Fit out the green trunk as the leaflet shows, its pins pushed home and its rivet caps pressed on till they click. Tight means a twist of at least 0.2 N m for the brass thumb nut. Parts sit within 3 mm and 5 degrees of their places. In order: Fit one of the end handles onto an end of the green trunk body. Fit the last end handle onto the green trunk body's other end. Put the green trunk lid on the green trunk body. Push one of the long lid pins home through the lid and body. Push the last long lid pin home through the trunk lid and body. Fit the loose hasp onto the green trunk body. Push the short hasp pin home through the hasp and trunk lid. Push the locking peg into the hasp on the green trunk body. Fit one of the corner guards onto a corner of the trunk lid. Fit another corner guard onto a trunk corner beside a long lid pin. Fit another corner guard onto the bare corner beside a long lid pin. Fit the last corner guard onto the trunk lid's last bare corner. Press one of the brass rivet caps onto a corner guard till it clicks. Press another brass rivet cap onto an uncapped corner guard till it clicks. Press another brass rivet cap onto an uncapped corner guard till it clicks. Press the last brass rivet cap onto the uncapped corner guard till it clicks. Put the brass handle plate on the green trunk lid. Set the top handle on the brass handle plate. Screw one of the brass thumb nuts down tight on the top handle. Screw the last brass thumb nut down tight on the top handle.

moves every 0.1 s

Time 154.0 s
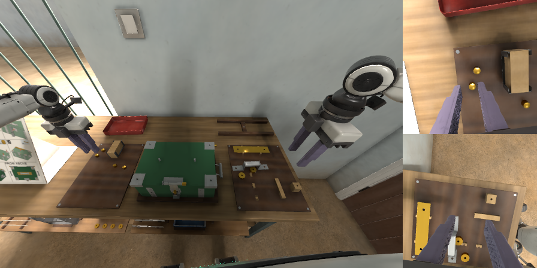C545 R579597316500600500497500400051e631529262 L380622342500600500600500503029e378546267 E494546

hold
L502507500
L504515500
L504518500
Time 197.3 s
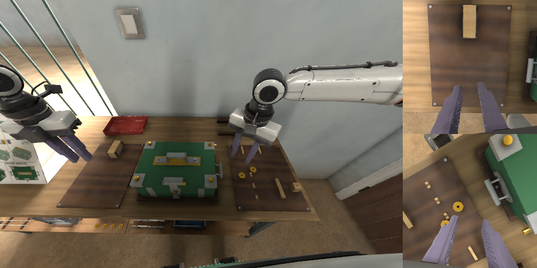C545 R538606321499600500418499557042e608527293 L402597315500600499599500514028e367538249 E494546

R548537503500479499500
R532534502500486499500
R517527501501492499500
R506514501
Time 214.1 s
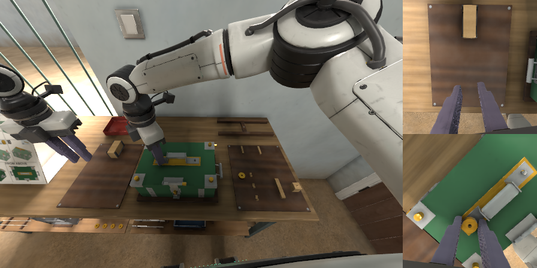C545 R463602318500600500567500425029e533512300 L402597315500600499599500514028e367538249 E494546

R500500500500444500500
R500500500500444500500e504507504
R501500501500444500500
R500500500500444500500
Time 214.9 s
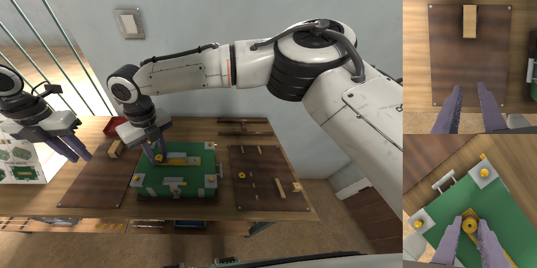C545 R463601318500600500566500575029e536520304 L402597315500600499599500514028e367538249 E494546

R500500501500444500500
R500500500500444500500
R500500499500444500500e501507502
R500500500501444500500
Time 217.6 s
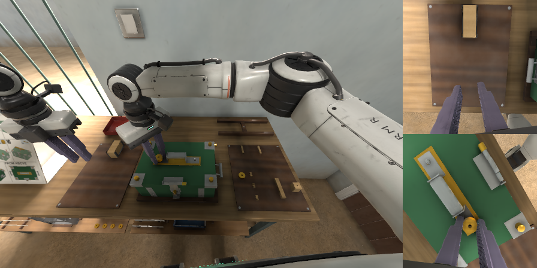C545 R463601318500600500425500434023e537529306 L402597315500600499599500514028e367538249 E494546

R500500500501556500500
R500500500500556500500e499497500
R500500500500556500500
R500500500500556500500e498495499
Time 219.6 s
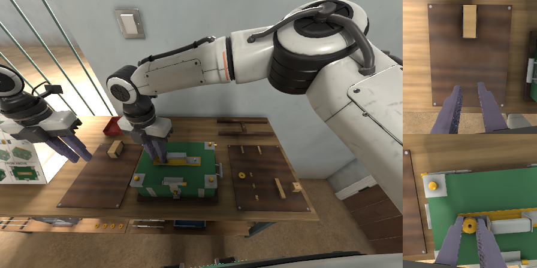C545 R463602318500600500594500465023e534516302 L402597315500600499599500514028e367538249 E494546

R500500500500556501500e497489495
R500500500500556501500
R500500500500556501500e496489494
R500500500500552500510
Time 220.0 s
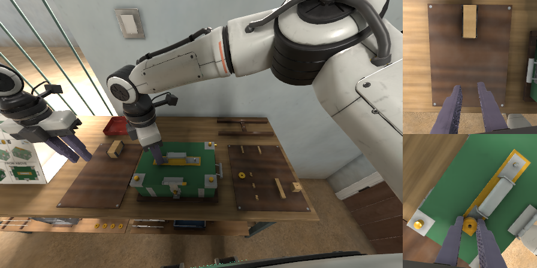C545 R463602318500600500536500407023e532511300 L402597315500600499599500514028e367538249 E494546

R500500500500533500506
hold
hold
hold
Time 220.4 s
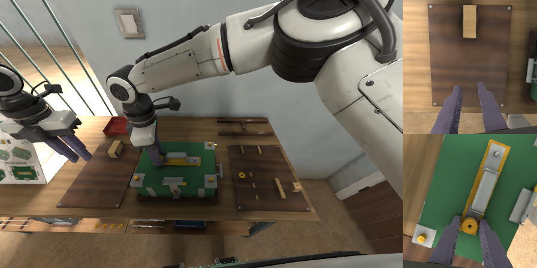C545 R463602318500600500518500402033e532510299 L402597315500600499599500514028e367538249 E494546

hold
hold
hold
R500500500500497500500
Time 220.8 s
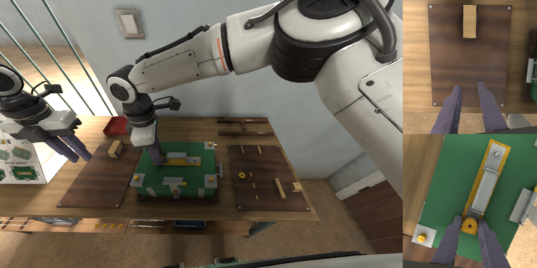C545 R463602318500600500519500402029e532510299 L402597315500600499599500514028e367538249 E494546

R500500500500479500500
R500500500500459500500e504506504
R500500500500449500500
R500500500500448500500
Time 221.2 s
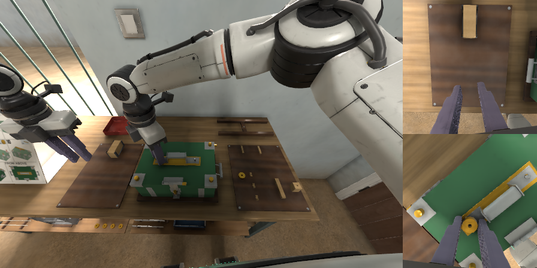C545 R463602318500600500571500430029e533512301 L402597315500600499599500514028e367538249 E494546

R500500501500448500500e504509505
R500500500500448500500
R500500500500448500500
R500501500500448500500e502507503
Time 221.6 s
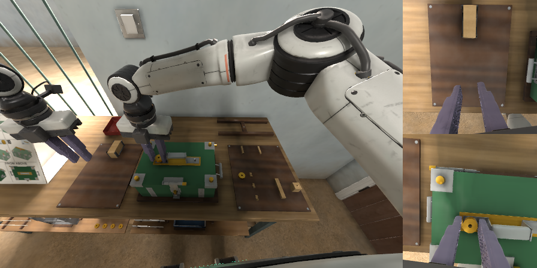C545 R463602318500600499600500501029e535517303 L402597315500600499599500514028e367538249 E494546

R500500500500448500500
R500500500501448500500
R500500500501448500500e502508503
R501500500500448499500
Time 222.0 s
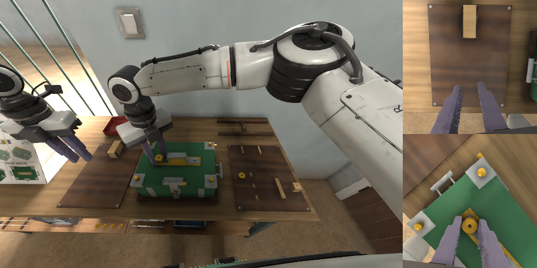C545 R463602318500600500570500571029e536520304 L402597315500600499599500514028e367538249 E494546

R500500500500448499500e500505501
R500501500500448500500
R499500500500448500500
R500500500500448500500e501507502
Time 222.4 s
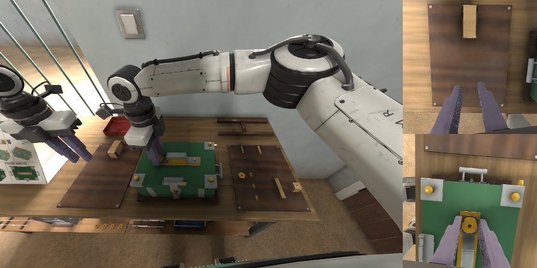C545 R463602318500600500499500600029e536524305 L402597315500600499599500514028e367538249 E494546

R500500500500448500500
R500500500501448500500e501504501
R500500500501448500500
R500500500500448500500e501504501
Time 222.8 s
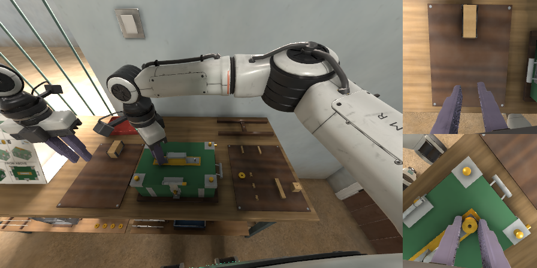C545 R463602318500600500429500570029e537526306 L402597315500600499599500514028e367538249 E494546

R501500500500448500500
R500500500500448500500
R500500500500448500500e500502500
R500500500500452500471
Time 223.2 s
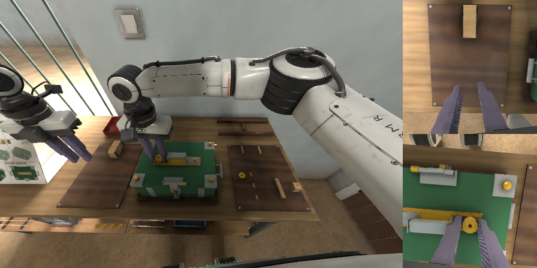C545 R463601318500600500400500500029e537528306 L402597315500600499599500514028e367538249 E494546

R500500500500470500500
hold
hold
R500500500500500500500
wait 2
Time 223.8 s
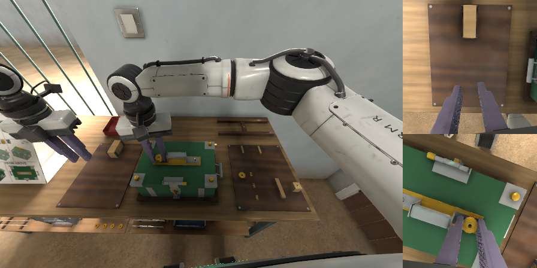C545 R463601318500600500402500482023e537528306 L402596315500600499599500514028e367538249 E494546

R500500500500522500500
R500500500501544500500
R500500500501551500500e499494499
R500500500500551500500
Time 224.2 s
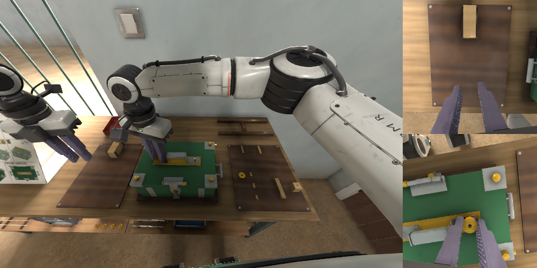C545 R463602318500600500409500542023e537527306 L402597315500600499599500514028e367538249 E494546

R500500500500552500500e498494499
R500500500500553500500
R500500500500552500500e498493498
R499500500500552500500
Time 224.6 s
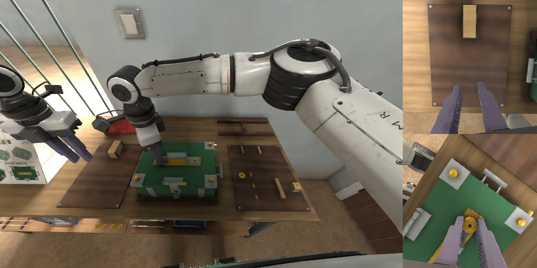C545 R463602318500600500465500594023e537525306 L402597315500600499599500514028e367538249 E494546

R499500500500552500500
R499500500500552500500e499493498
R500500500500552500500
R500500500500552500500
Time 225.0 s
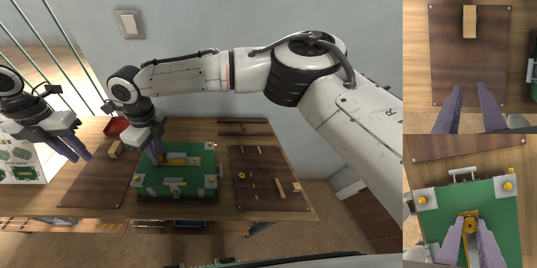C545 R463602318500600500542500591023e536523305 L402597315500600499599500514028e367538249 E494546

R500500500500552500500e499491497
R499500500500552500500
R499500500500552500500
R499500500500552500500e499492497
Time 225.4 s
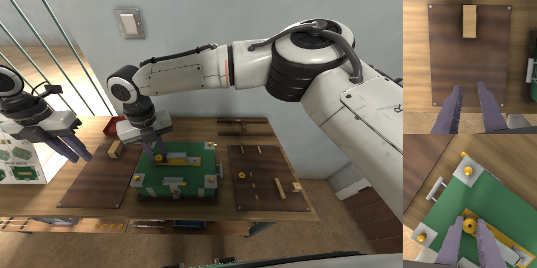C545 R463602318500600500594500535023e535520304 L402597315500600499599500514028e367538249 E494546

R500500500500552500500
R500500500500552500500
R500500500500552500500e498491496
R500500500500552500500
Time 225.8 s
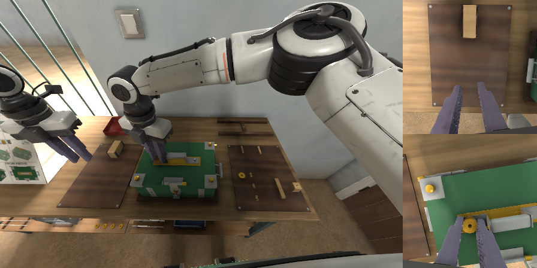C545 R463602318500600500591500458023e534516302 L402597315500600499599500514028e367538249 E494546

R500500500500552500500e497489495
R500500500500552500500
R500500500500552500500
R500500500500549500510e496489493
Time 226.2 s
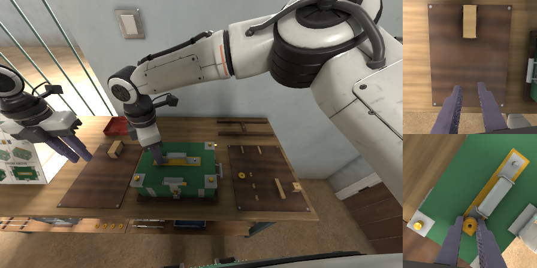C545 R463602318500600500535500406023e533512300 L402597315500600499599500514028e367538249 E494546

R500500500500531500506
hold
hold
hold
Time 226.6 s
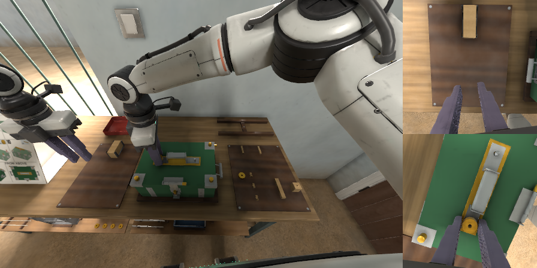C545 R463602318500600500518500402029e532510299 L402597315500600499599500514028e367538249 E494546

hold
R500500500500496500500
R500500500500477500500
R500500500500456500500
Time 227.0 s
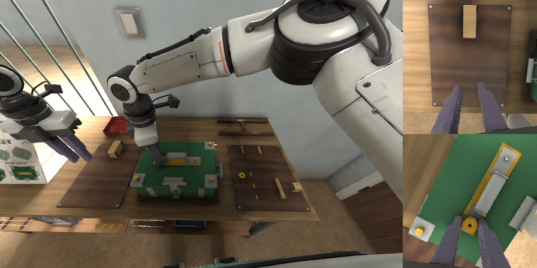C545 R463602318500600500541500409029e532511300 L402597315500600499599500514028e367538249 E494546

R500500500500446500500e505510506
R500500501500444500500
R500501500500444500500e503509504
R500501500500444500500
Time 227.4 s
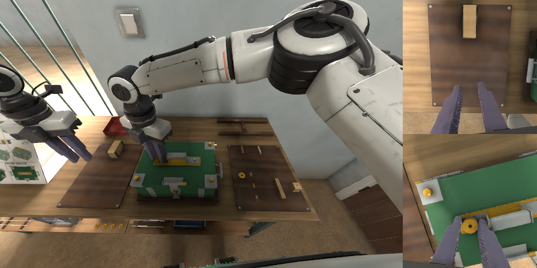C545 R463602318500600500595500469029e534515302 L402597315500600499599500514028e367538249 E494546

R500500499500444500500
R500500500500444500500e502508503
R500500500501444500500
R500500500501444500500
